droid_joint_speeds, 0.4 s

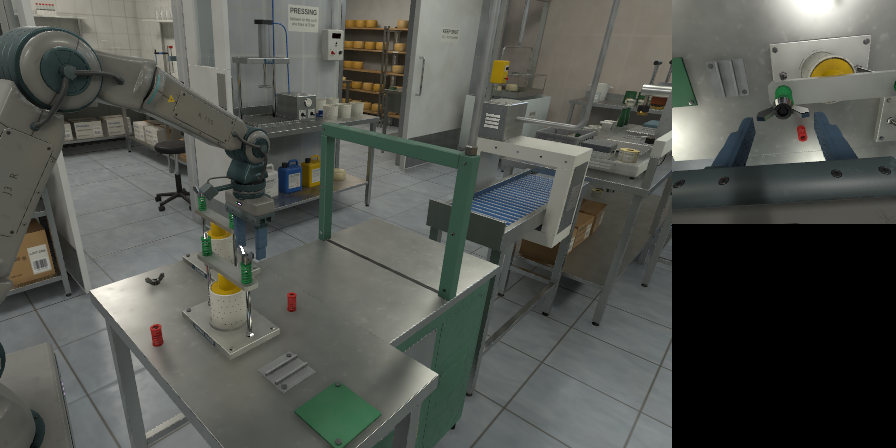R joints -20 25 -3 95 2 60 7, 552 156 243, -1 0 -100, -16 99 0, 63. Torso joints 534. Base. Camera 196 -613 663, 55 73 -40, 81 -59 4

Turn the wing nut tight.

[-0.06, -0.10, 0.01, 0.15, -0.01, -0.06, 0.08, 0.43, 0.000, 0.000, 0.000, 0.000]
